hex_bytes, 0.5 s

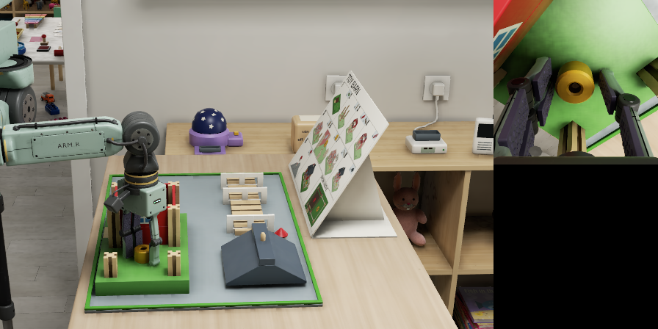R -189 760 1435, 0 100 0, 76 0 -65, 49. Base. Camera 815, 1 37 93, 100 -2 0

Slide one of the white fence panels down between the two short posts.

7FF80172F800800800948800800800
